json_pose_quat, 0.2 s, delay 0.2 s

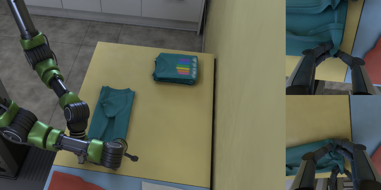R 565 -191 776, -14 9 -99, -18 -98 -6, 0, tips 0 -7 142, 12 9 143, -12 8 145. L 442 -189 777, 11 6 -99, 0 -100 -6, 0, tips 0 6 142, 12 -8 144, -12 -8 144. Base. Camera 777 -811 1994, -10 63 -77, 99 16 0
{"right": {"position": [0.565, -0.191, 0.776], "rotation": [0.038, -0.993, 0.085, 0.076], "gripper": 0.000, "thumb": [0.000, -0.007, 0.142], "index": [0.012, 0.009, 0.143], "middle": [-0.012, 0.008, 0.145]}, "left": {"position": [0.442, -0.189, 0.777], "rotation": [0.029, -0.998, 0.002, -0.055], "gripper": 0.000, "thumb": [0.000, 0.006, 0.142], "index": [0.012, -0.008, 0.144], "middle": [-0.012, -0.008, 0.144]}, "base": [0.000, 0.000, 0.000]}

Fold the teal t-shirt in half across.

{"right": {"position": [0.565, -0.188, 0.778], "rotation": [0.038, -0.993, 0.085, 0.078], "thumb": [0.000, 0.011, 0.132], "index": [0.012, -0.004, 0.138], "middle": [-0.012, -0.008, 0.137]}, "left": {"position": [0.442, -0.187, 0.779], "rotation": [0.029, -0.998, 0.002, -0.054], "thumb": [0.000, -0.011, 0.132], "index": [0.012, 0.008, 0.137], "middle": [-0.012, 0.005, 0.138]}}
